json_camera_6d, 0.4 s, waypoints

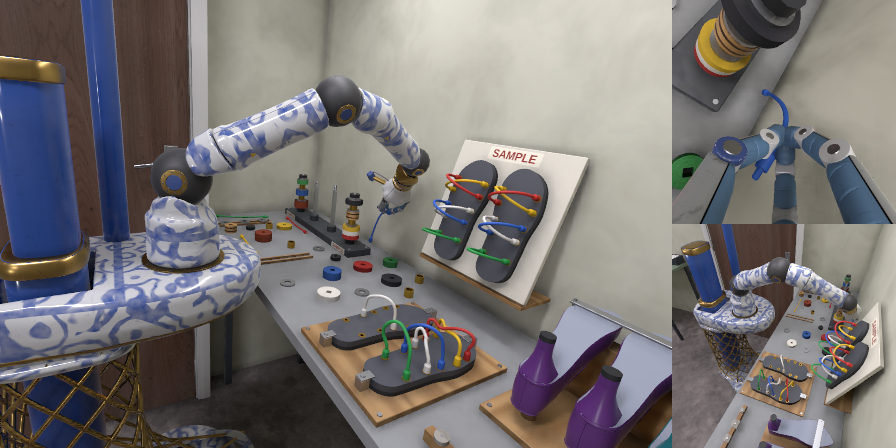R 161 -48 1194, -19 46 87, 81 -43 40, 0, tips 0 -6 148, 3 3 147, -6 5 148. Base. Camera 451, 9 -95 -29
{"arm": {"position": [0.161, -0.048, 1.194], "rotation": [-0.552, -0.781, 0.291, 0.813, -0.425, 0.398], "gripper": 0.000, "thumb": [0.000, -0.006, 0.148], "index": [0.003, 0.003, 0.147], "middle": [-0.006, 0.005, 0.148]}, "base": [0.000, 0.000, 0.000]}

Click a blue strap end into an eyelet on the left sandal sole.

{"arm": {"position": [0.161, -0.048, 1.194], "rotation": [-0.552, -0.782, 0.291, 0.813, -0.425, 0.398], "gripper": 0.062, "thumb": [0.000, 0.032, 0.116], "index": [-0.037, -0.021, 0.099], "middle": [0.037, -0.021, 0.098]}, "base": [0.000, 0.000, 0.000]}
